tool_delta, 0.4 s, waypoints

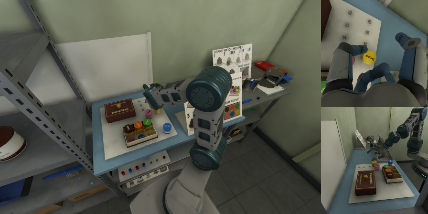R -13 574 600, 6 79 61, 100 0 -10, 58, tips 0 -39 157, 83 0 158, 0 39 158, 24 0 98. Base. Camera 672, 0 71 70, 100 -1 0

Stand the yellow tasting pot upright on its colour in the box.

R475500532500500500501t500500500i499500500m500500500r500500501 B500500500
